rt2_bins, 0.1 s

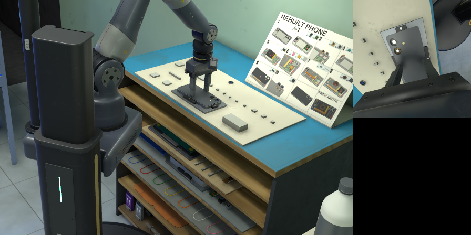R 378 -238 44, -1 0 -100, -82 57 0, 55. Base. Camera -1205 -588 879, 83 23 -51, 29 -95 6

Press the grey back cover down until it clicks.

0 128 128 126 128 128 128 127 128 128 128
